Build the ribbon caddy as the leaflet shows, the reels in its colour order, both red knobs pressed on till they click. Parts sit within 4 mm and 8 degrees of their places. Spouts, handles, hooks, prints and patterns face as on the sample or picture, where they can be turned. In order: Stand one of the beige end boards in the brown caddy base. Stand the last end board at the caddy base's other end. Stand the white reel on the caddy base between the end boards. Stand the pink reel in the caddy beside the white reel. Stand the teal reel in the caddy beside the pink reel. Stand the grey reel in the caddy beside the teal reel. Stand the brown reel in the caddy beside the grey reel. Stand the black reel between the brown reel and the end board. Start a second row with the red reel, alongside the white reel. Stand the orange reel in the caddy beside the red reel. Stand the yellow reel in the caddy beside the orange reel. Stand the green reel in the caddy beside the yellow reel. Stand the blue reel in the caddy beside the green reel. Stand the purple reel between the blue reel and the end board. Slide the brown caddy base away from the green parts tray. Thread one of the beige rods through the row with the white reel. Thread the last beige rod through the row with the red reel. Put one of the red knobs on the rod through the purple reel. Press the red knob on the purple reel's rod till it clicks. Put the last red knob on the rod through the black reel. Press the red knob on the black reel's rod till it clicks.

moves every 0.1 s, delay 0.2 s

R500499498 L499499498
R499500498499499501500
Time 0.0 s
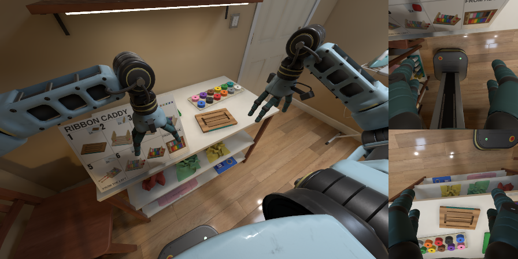C548 R569578344500600500409500458111t519434631i519566631m481566631r481434631e612556290 L470584312500600500591500542112t519566631i519434631m481434631r481566631e410539265

R496505498497494507500
R491512499493486517500 L500500499
R484518499491477529500
R477521501492470542500e499526496
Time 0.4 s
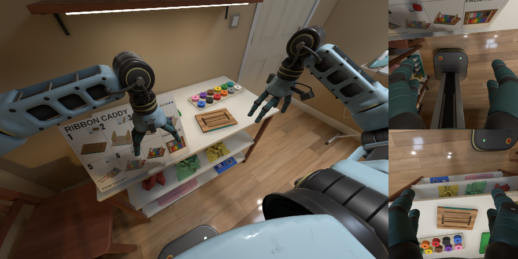C548 R568579344496600497411495454111t519434631i519566631m481566631r481434631e612556290 L469584312500600500591500542112t519566631i519434631m481434631r481566631e411539265

R471519505498468554500e497534495
R468514510506470561500e493540497
R470508516514477564500e491538498
R474503522519486560500e489536499
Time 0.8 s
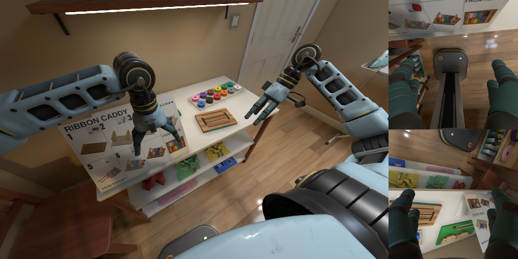C548 R561585344458589481440457433111t519434631i519566631m481566631r481434631e612564289 L470584312500600500591500542112t519566631i519434631m481434631r481566631e411539265

R481501524520494552500e488531500
R487500522518500540500e489525501
R493500515513503526500e492517501
R497499507507503514500e496509500
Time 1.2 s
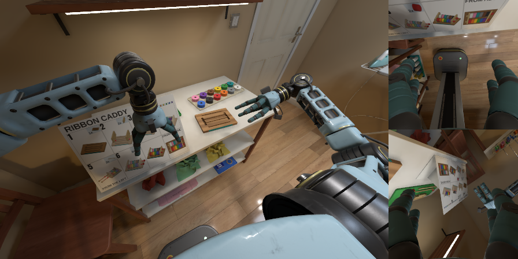C548 R550587352410538479498449414111t519434631i519566631m481566631r481434631e609576288 L470584312500600500591500542112t519566631i519434631m481434631r481566631e410539265

R499499502
hold
hold
hold
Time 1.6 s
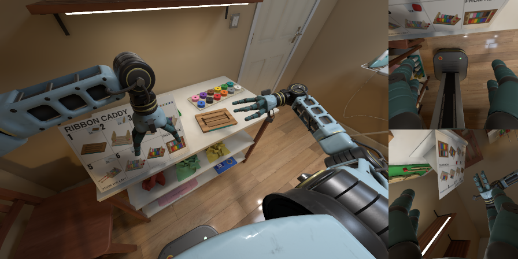C548 R548587355404523484505456410111t519434631i519566631m481566631r481434631e607581288 L470585312500600500591500542112t519566631i519434631m481434631r481566631e410539265

hold
hold
R499498496
hold
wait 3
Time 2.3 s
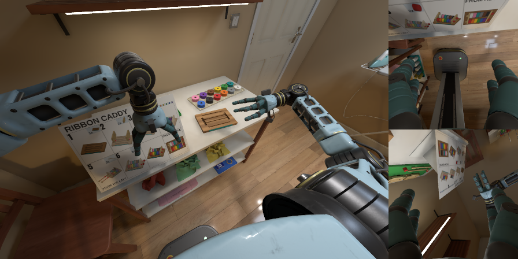C548 R548586355404523484504457410111t519434631i519566631m481566631r481434631e607581288 L470585312500600500591500542112t519566631i519434631m481434631r481566631e410539265

B500500499
B502501493
B505501483
B508502473
B511502463
B514503454
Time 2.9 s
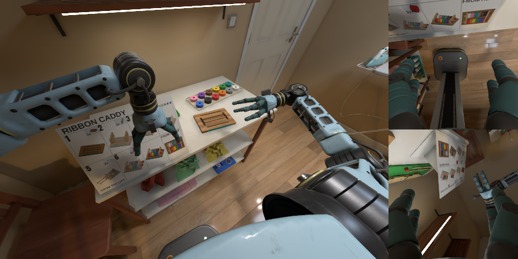C547 R548586355404523484504457410111t519434631i519566631m481566631r481434631e607581288 L470584313500600500591500542112t519566631i519434631m481434631r481566631e410539265

B517503446
B519503440
B520504434
B521504428
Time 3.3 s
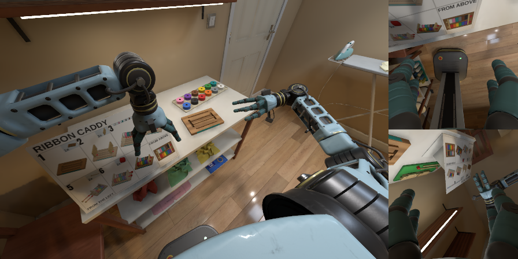C548 R548586355404523484504456410111t519434631i519566631m481566631r481434631e607581288 L470585313500600500591500542112t519566631i519434631m481434631r481566631e411539265

B523504424
B524504421
B524504420
B524504420
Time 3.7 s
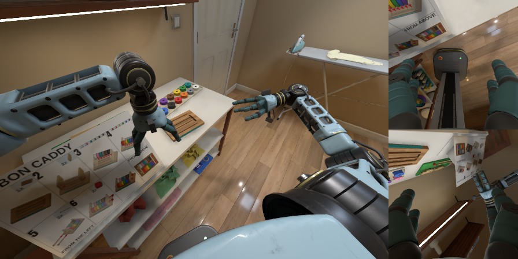C548 R548586355404523484504456410111t519434631i519566631m481566631r481434631e607581288 L470584313500600500591500542112t519566631i519434631m481434631r481566631e411539265

B524504421
B523504423
B522504427
B521504432
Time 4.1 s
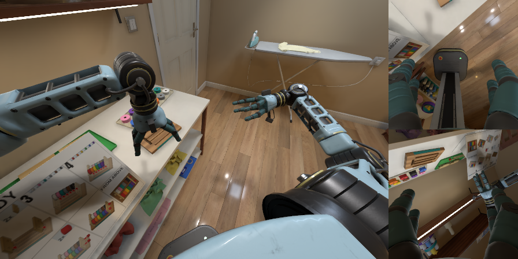C548 R548586355404523484504456410111t519434631i519566631m481566631r481434631e607581287 L470585312500600500591501542112t519566631i519434631m481434631r481566631e411539265

B519503438
B516503445
B514503453
B512502462
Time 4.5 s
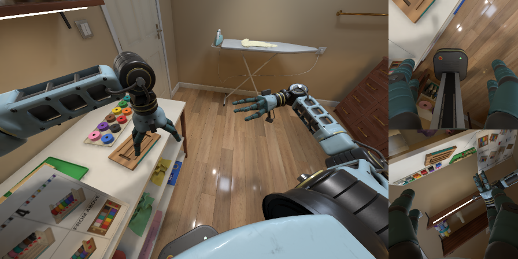C548 R548586355404523484504456410111t519434631i519566631m481566631r481434631e607581287 L470585312500600500591501542112t519566631i519434631m481434631r481566631e411539264

B509502471
B506501481
B503501491
hold
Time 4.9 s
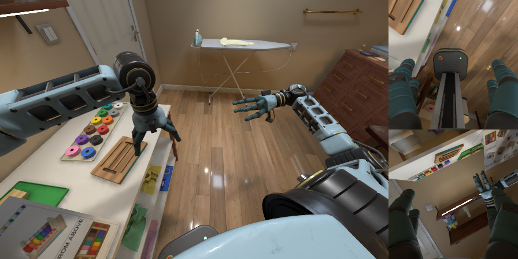C548 R548586355404523484504456410111t519434631i519566631m481566631r481434631e607581287 L470585312500600500591501542112t519566631i519434631m481434631r481566631e411539264

hold
hold
hold
Rt500502500i500498500m500498500r500502500 L489502497499498500500t500498500i500502500m500502500r500497500
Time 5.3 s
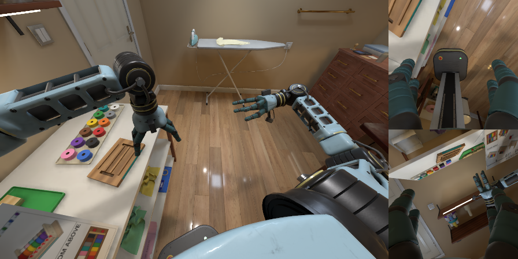C548 R548586355404523484504456410111t519434631i519566631m481566631r481434631e607581287 L470584312500600500591500542112t519566631i519434631m481434631r481566631e410539265

Rt500512500i500488500m500488500r500512500 L477504495498495499500t500492501i500507501m500507501r500493501
L459507492497491498500t500489503i500517504m500517504r500483504
Rt500511500i500489500m500489500r500511500 L445510489495487498500t500497500i500504500m500504500r500496500
Rt500511499i500490499m500490499r500510499 L433512487494484498500t500498499i500502499m500502499r500498499
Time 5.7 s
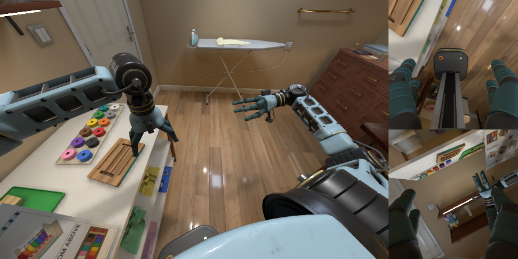C548 R548586355404523484504456410109t519437631i519563631m481563631r481437631e607581287 L466585312500600499590501544111t519564631i519436631m481436631r481564631e408539263

Rt500511500i500489500m500489500r500511500 L427514486493483498500i500498498m500498498r500502498
Rt500511500i500489500m500489500r500511500 L425514485493482498500t500498499i500501499m500501499r500499499
Rt500512500i500488500m500488500r500512500 L424515483493481498500t500492501i500513502m500513502r500487502
Rt500512500i500489500m500489500r500511500 L424515481494480498500t500476502i500537500m500537500r500463500
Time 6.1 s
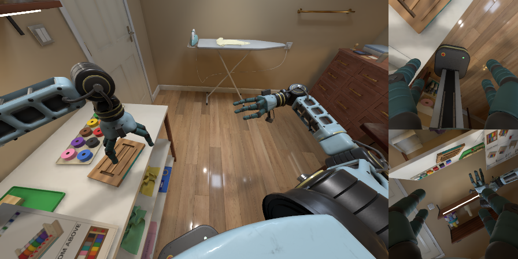C548 R548586355404523484504456410080t519453631i519549631m481549631r481451631e607581288 L446589308504600493580501559099t519558632i519443632m481442632r481557632e395544253

Rt500512500i500489500m500489500r500511500 L424515480494480499500t500494501i500508501m500508501r500492501
Rt500512500i500488500m500488500r500512500 L424516478494479499500t500506499i500491498m500491498r500509498
Rt500505500i500488500m500488500r500512500 L425516476494477499500e483506462
Rt500505500i500495500m500495500r500505500 L426516473495476500500e486504464
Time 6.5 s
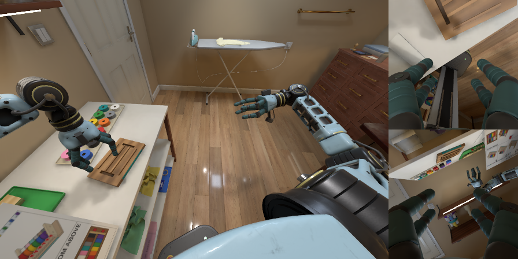C548 R548586355404523484504456410054t519467631i519537631m481537631r481463631e607581288 L419595302510599487564504577061t519542633i519465634m481465634r481535634e384548238

Rt500503500i500494500m500494500r500506500 L427516471495475501500t500503499
Rt500505499i500494499m500494499r500506499 L428517469496474501500r500503499
Rt500512497i500483495m500483495r500517495 L429517466496472501500
Rt500501500i500498500m500498500r500502500 L430517463497471502500
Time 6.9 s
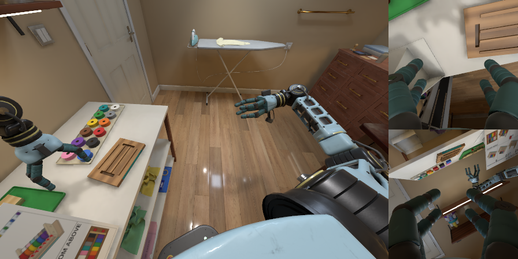C548 R549587355404523484504456410037t519474631i519527632m481528631r481473632e607581288 L394600293515598484540509591093t519555632i519446632m481446632r481554632e379550225

L432517461497470503500
L434518458497469504500
Ri500504501m500504501r500496501 L436518456497468504500
Rt500499500 L438518453497466505500
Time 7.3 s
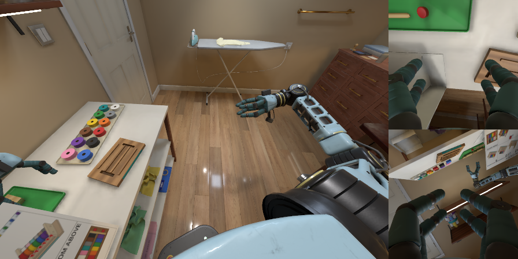C548 R549586355404523484504456410025t519479631i519520630m481520630r481480630e607581288 L370606281520597486507513599094t519556631i519445632m481445632r481556631e377553214

L440518451498465506500
L443518447498464507500
L446518445499463508500
L449518442499462509500
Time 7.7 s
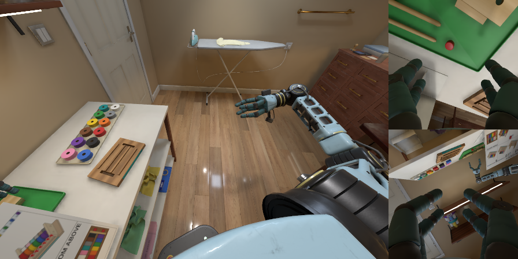C548 R549586355404523484504456410031t519476631i519524631m481524631r481476631e607581288 L348613265520598491466516593094t519556631i519445631m481445631r481556631e377554204

L451518441499461509500
L454517440499461510500
L458517441499462510500
L464514446499466509500
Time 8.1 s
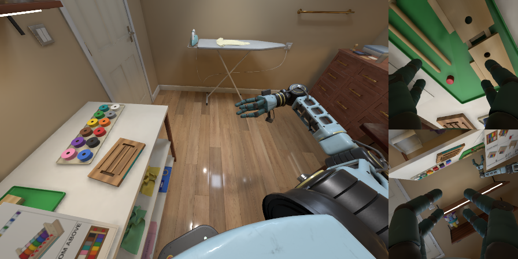C547 R549586355404523484504456410031t519476631i519524631m481524631r481476631e607581288 L330620245514599497428512568094t519556631i519445631m481445631r481556631e378555195

L470512454499471508500
L477509466499479506500
L484506476499485505500
L491504487500492503500
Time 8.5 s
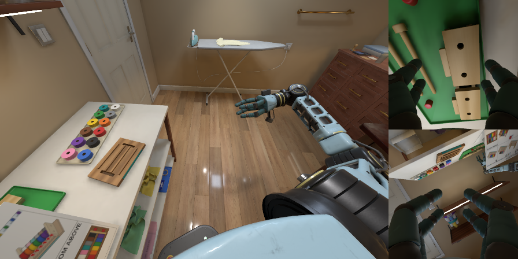C547 R548586355404523484504456410031t519476631i519524631m481524631r481476631e607581288 L316625226504600500405504532094t519556631i519445631m481445631r481556631e379556189

L497501494500496502500
hold
hold
hold
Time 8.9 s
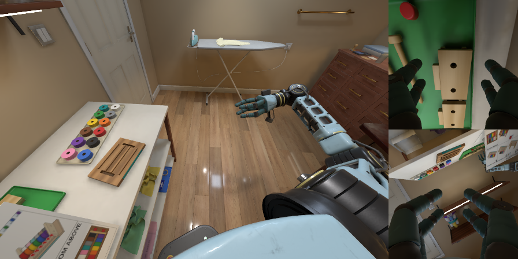C547 R548586355404523484504456410031t519476631i519524631m481524631r481476631e607581288 L312627220500600500402500519094t519556631i519445631m481445631r481556631e380556189

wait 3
R502500500
hold
hold
L501499499
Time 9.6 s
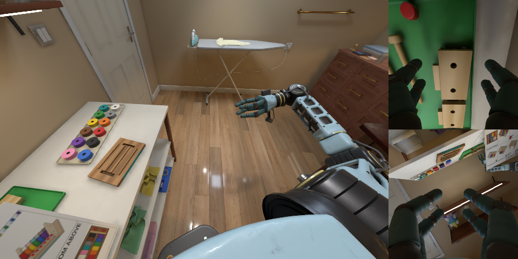C547 R549586355404523484504456410031t519476631i519524631m481524631r481476631e607581288 L312627220500600500402500518094t519556631i519445631m481445631r481556631e380556188

hold
hold
L501509499
L502518499
L502524499
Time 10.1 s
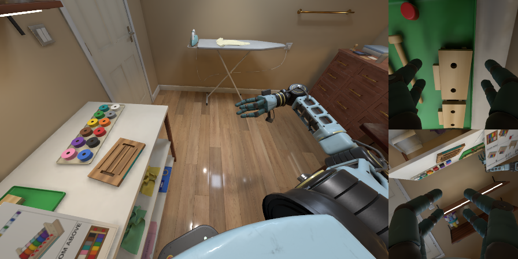C547 R549586356404523484504456410031t519476631i519524631m481524631r481476631e607581288 L312627220500600500402500518094t519556631i519445631m481445631r481556631e380556188

L501523499
L501520499
L500516499
L501511499
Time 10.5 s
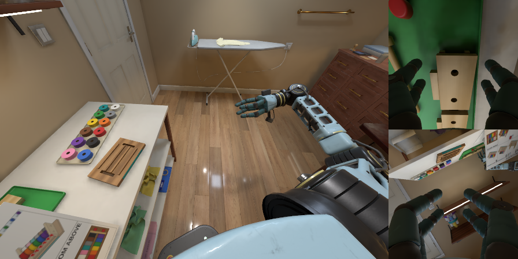C547 R549586356404523484504456410031t519476631i519524631m481524631r481476631e607581288 L312635219500600500402500518094t519556631i519445631m481445631r481556631e379557190

hold
hold
hold
hold
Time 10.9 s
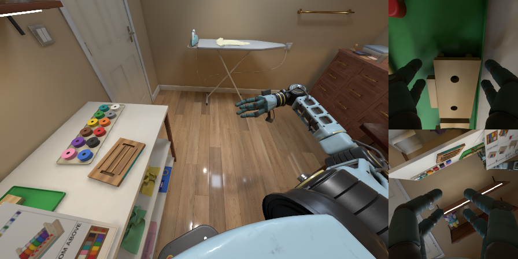C547 R549586356404523484504456410031t519476631i519524631m481524631r481476631e607581288 L312639219500600500402500518094t519556631i519445631m481445631r481556631e379559192

L500492500
L500484500
L501476499
L501473498
L501476498
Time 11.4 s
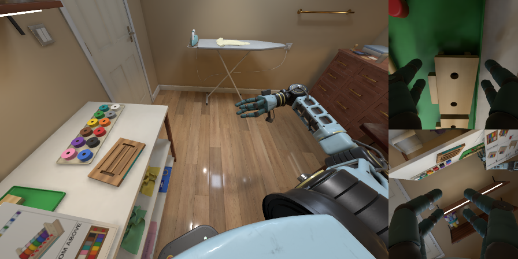C547 R549586356404523484504456410031t519476631i519524631m481524631r481476631e607581288 L312636220500600500402500518094t519556631i519445631m481445631r481556631e379558191

L500481497
hold
L500495498
hold
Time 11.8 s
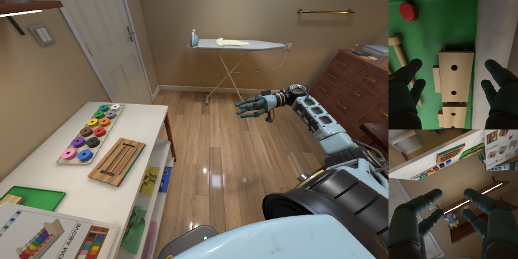C547 R549586356404523484504456410031t519476631i519524631m481524631r481476631e607581288 L312628219500600500402500518094t519556631i519445631m481445631r481556631e380556188

hold
hold
L501509499
L501518499
L501522499
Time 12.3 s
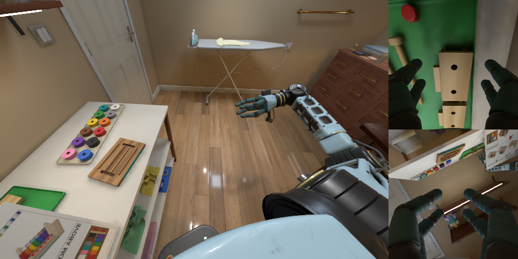C547 R549586356404523484504456410031t519476631i519524631m481524631r481476631e607581288 L312627219500600500402500518094t519556631i519445631m481445631r481556631e380556188

L500521499
L500519499
L501516499
L501511499
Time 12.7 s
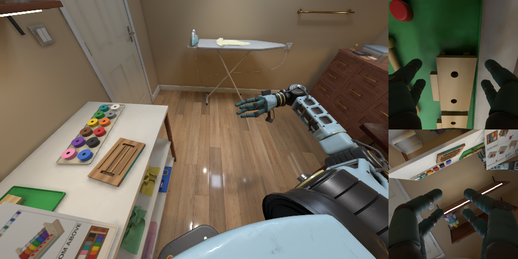C547 R549586356404523484504456410031t519476631i519524631m481524631r481476631e607581288 L312635219500600500402500518094t519556631i519445631m481445631r481556631e379558190

hold
hold
hold
R490500496496500503500 Lt500494500i500505500m500505500r500494500
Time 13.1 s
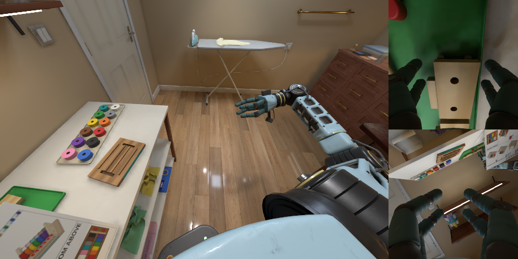C547 R549586356404523484504456410031t519476631i519524631m481524631r481476631e607581288 L312639219500600500402500518094t519556631i519445631m481445631r481556631e379559191

R479500493492501506500 Lt500488500i500511500m500511500r500488500
R466500490488502510500 Lr500488500
R458500488485502512500 Lt500496500i500506500m500506500r500493500
R453501487484502513500 Lt500485500i500524499m500525499r500476499
R452501486483502513500 Lt500470496i500544490m500549490r500455490
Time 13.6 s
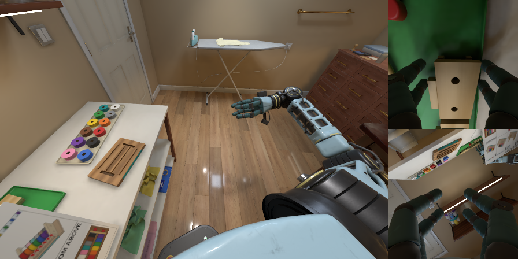C547 R542586354403517483506450414031t519476631i519524631m481524631r481476631e606584287 L312639219500600500402500518078t519547631i519453632m481451631r481547631e379559191

R452501486483502513500 Lt500463493i500552483m500559482r500445483
R452500486484502512500 Lt500471495i500536489m500552488r500454488
R451500486485502511500 Lt500479498i500526495m500542494r500464494
R451500486485502509500 Lt500487499i500516498m500531498r500475497
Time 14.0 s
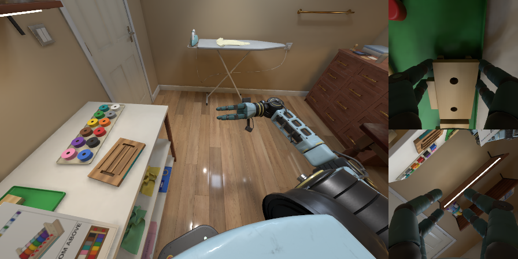C547 R525586349401499484513435425031t519476631i519524631m481524631r481476631e603591285 L312639219500600500402500518061t519542631i519465632m481451631r481543631e379559191

R451500486486502508500 Lt500494500i500504500m500520500r500487500
R452500486487502506500e482519498 L501497499t500498500i500499500m500514500r500493500
R452500486489502505500 L501489500t500500501i500495500m500510501r500497500
R452499486489501504500 L501479502500501500500t500500501i500495500m500509501
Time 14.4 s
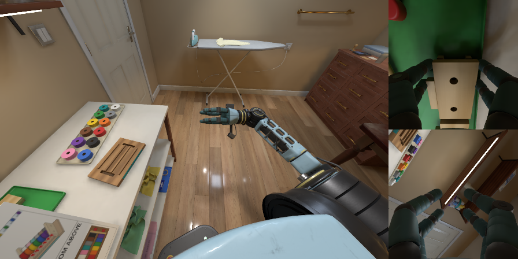C547 R508586345402485488520424438031t519476631i519524631m481524631r481476631e598598284 L312639219500600500402500518063t519543631i519464632m481450631r481543631e379559191

R452499486490501502500 L501471512498506498500t500497500i500501500m500516500r500492500
R452499486491500501500 L501470526495513496500t500490499i500512499m500525499r500482499
R452500486492500499500 L503477547491523494500t500480498i500528495m500539495r500467495
R451500487493500498500 L506485563489532493500t500476497i500531493m500545492r500461493
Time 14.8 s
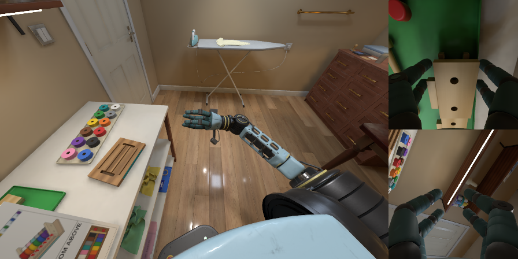C547 R491586340403478492523418448031t519476631i519524631m481524631r481476631e591604284 L312633220500600499402501520069t519545632i519460632m481450631r481545631e380558191

R451500488494499496500 L514487571491537494500t500483499i500521497m500535497r500470496
R452499487495499495500 L523484573496539495500t500490500i500510499m500525499r500480499
R453498486496498493500 L532480569502538497500t500495500i500503500m500518500r500487500
R454498485497498492500e478493527 L538477564507537498500t500498501i500499500m500513501r500493500
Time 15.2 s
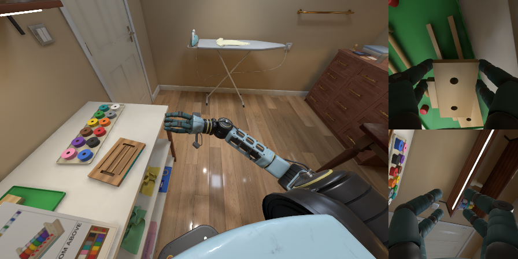C548 R473586335402479493522413456031t519476631i519524631m481524631r481476631e585606289 L313627238506599487415512551062t519543631i519465632m481451631r481543632e378560211

R453498486498498490500 L542474560511536498500t500499501i500496500m500510501r500495500e499487492
R452499487498498489500 L546472557514535498500i500498500m500512501r500493500
R452498487499497488500 L549471555517533498500t500493500i500506500m500521500r500486500
R452498487500496487500 L551470553520532498500t500484498i500520497m500533497r500474497
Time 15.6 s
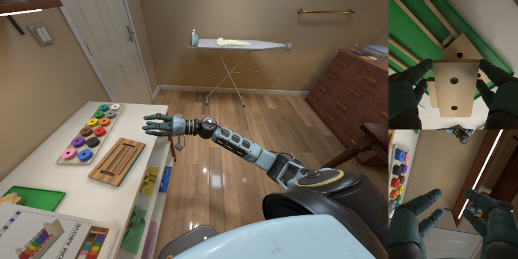C548 R456585330401487491516410460031t519476631i519524631m481524631r481476631e577604298 L324619262503599490447510584066t519544632i519462632m481450631r481545632e378557214

R453498488502495485500 L552469549522531498500t500476497i500531493m500545492r500462493
R452498488503495483500 L553469547523531498500t500479498i500526495m500542494r500465494
R452498488504495482500 L554468546524530497500t500486499i500518497m500532497r500473497
R452497489505495481500e450456527 L555468545525529497500t500491500i500509499m500524499r500482499
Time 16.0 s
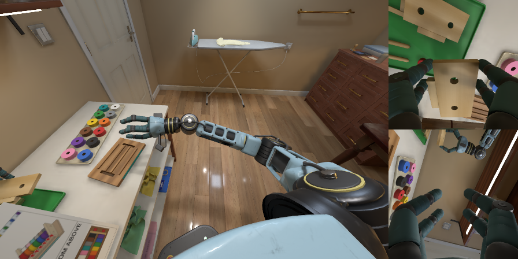C548 R438585325401501486504408461031t519476631i519524631m481524631r481476631e566594311 L341610282504599510484491598062t519543631i519464632m481451632r481544632e377554210

R453497489505494480500e444459518 L555468544525528497500t500495500i500503500m500518500r500488500
R453497488506494479500e440461510 L553470542524527497500t499498500i500499500m500514500r500492500
R453499488505495481500e438466502 L547476538522524497500i500499500m500513501r500493500
R454502488505496484500 L540484532518519497500t500496501i500502500m500516501r500490500
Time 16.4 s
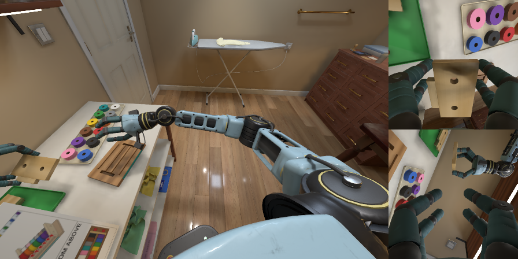C548 R421585320405523480488411456031t519476631i519524631m481524631r481476631e549580320 L359599299514593534518464591063t519543631i519464632m481451631r481544632e377554207

R457507489503497489500 L529495524512512497500t500493501i500508500m500523500r500485500
R460512489 L519503517507506498500t500490500i500511499m500526499r500482499
R463516490 L510505509t500487499i500516498m500532498r500476498
R465517490 Lt500486499i500517498m500533497r500474497
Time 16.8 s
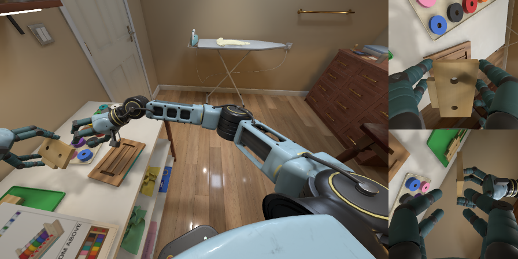C548 R405586316412542476474417451031t519476631i519524631m481524631r481476631e529570319 L374593311526584548538445574065t519544632i519463632m481451632r481544632e378554210

R471515492 Li500515498m500531498r500476497
R478511493501501500500 Lt500489500i500512499m500526499r500479498
R488506496 Lt500491500i500509499m500523499r500482499
R496503499 L502499500t500493500i500506499m500520500r500485499
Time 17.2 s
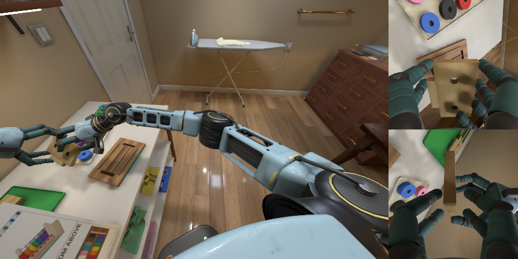C548 R392592312414544475473418450031t519476631i519524631m481524631r481476631e515571312 L376594314528582550539443572063t519543632i519464632m481451632r481544632e378555211

Lt500494500r500486499
hold
Li500507500
L501499499t500493500m500523500
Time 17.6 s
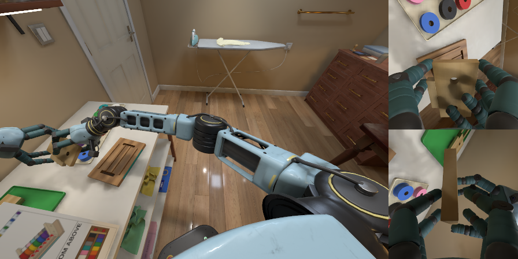C548 R388594312413544476473418450031t519476631i519524631m481524631r481476631e512571309 L376594314528582550539443572064t519543632i519463632m481450632r481544632e378555211

hold
R502498499
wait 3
Rt500512500i500488500m500488500r500512500
hold
Rt500509500i500491500m500491500r500509500
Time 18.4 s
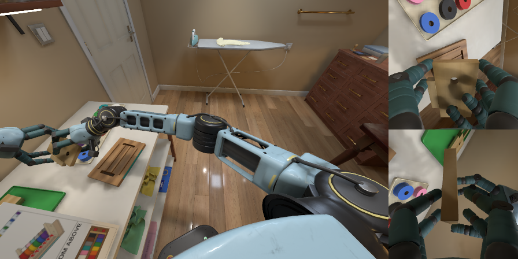C548 R388594312413544476473418450031t519476631i519524631m481524631r481476631e512571309 L376594314528582550539443572064t519543632i519463632m481451632r481544632e378555211

Rt500509496i500485494m500485494r500515494
Rt500518491i500472485m500472485r500528485
Rt500519490i500471483m500471483r500528483
Rt500519490i500471482m500470482r500529483 Lt500492500r500484499
